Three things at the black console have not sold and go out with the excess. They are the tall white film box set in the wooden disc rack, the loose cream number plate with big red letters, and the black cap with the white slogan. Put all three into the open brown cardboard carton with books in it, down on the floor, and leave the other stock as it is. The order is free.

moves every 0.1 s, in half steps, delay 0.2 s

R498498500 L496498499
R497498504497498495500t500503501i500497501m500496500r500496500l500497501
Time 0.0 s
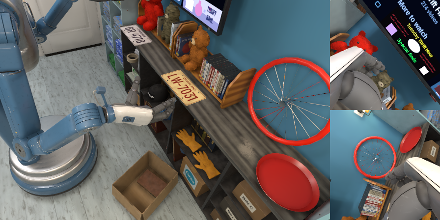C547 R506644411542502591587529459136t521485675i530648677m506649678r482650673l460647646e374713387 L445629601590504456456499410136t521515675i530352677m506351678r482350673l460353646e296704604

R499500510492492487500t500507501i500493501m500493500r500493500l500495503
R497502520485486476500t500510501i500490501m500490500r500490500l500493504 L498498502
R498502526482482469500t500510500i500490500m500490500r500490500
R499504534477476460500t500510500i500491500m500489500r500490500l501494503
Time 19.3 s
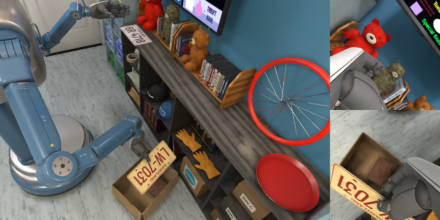C547 R502786416563564456457576549000t522557676i529573678m506573677r482571672l461576654e420689346 L445657601590504456456499410136t521515675i530352677m506351678r482350673l460353646e295731603

R498542500e500546502 L496542501e502544500
R500540500e500546502 L496542501e502544500
R498540500e500548502 L498542500e502544500
R498538500e500546502 L498540500e504542501
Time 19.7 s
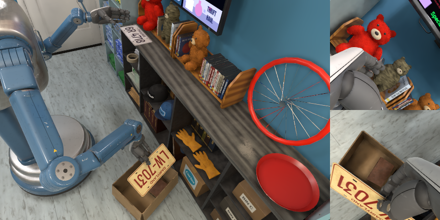C547 R502794416563564456457576549000t522557676i529573678m506573677r482571672l461576654e420698346 L445665601590504456456499410136t521515675i530352677m506351678r482350673l460353646e295740603

R498538502e502544502 L498538500e504542503
R500538502e502544502 L496540501e502542502
R500540500e500546502 L498542502e502544500
R498540500e500546502 L498542502e502544500
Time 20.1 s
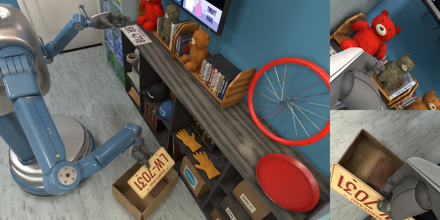C547 R502804416563564456457576549000t522557676i529573678m506573677r482571672l461576654e420707346 L445675601590504456456499410136t521515675i530352677m506351678r482350673l460353646e295749603

R498538500t501524491i499483493m500499500r500497498e500544500 L498540500e504542503
R498532500e502542500 L496534499e505542505
R498524500e502536498 L496526501e509538507
R498516502e502526500 L498516502e507524505
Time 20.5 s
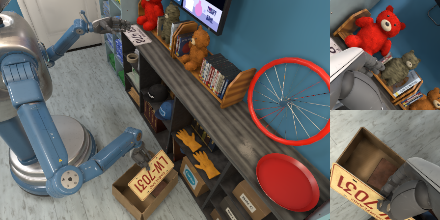C547 R502813416563564456457576549000t522557676i530573678m506574677r482571672l461576654e420716346 L445684601590504456456499410136t521515675i530352677m506351678r482350673l460353646e295757603

Le503510505
hold
hold
R501522496500498500500
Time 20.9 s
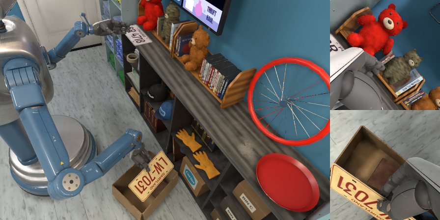C547 R502816416563564456457576549000t522557676i530573678m506574677r482571672l461576654e421720346 L445687601590504456456499410136t521515675i530352677m506351678r482350673l460353646e296763604

R503546494502496500500
R501570492502496502500
R501578494500496500500
R498586498500496500500
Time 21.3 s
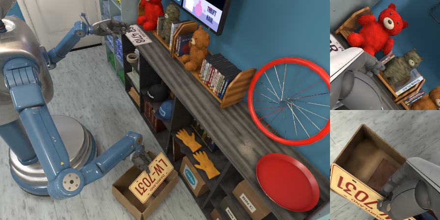C547 R503822415563565458456575549000t522557676i530573678m506574677r482571672l461576654e420722347 L445687601590504456456499410136t521515675i530352677m506351678r482350673l460353646e296763605

R496588499
R496586499
R496586501
R498586502e485552538
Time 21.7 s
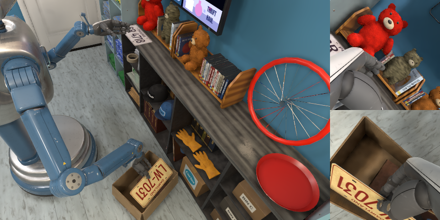C547 R503840415564565458454575547000t522557676i530573678m506574677r482571672l461576654e418731352 L445687601590504456456499410136t521515675i530352677m506351678r482350673l460353646e296763605

R496586501e484552542
R496586499
R496586499
R496586501
